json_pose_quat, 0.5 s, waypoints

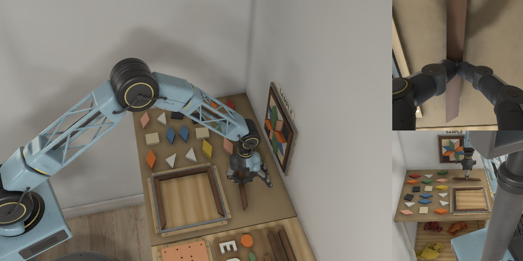R 820 -141 52, 0 0 -100, 90 -43 0, 0, tips 0 -13 176, 30 100 174, 0 8 178, -30 102 173. Base. Camera 255 -829 1376, 31 58 -76, 86 -51 -4
{"arm": {"position": [0.820, -0.141, 0.052], "rotation": [0.001, 0.847, 0.532, -0.002], "gripper": 0.000, "thumb": [0.000, -0.013, 0.176], "index": [0.030, 0.100, 0.174], "middle": [0.000, 0.008, 0.178], "ring": [-0.030, 0.102, 0.173]}, "base": [0.000, 0.000, 0.000]}

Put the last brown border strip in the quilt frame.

{"arm": {"position": [0.759, -0.148, 0.071], "rotation": [-0.003, 0.716, 0.698, -0.003], "thumb": [0.000, -0.006, 0.173], "index": [0.030, 0.095, 0.176], "middle": [0.000, -0.003, 0.173], "ring": [-0.030, 0.095, 0.176]}}
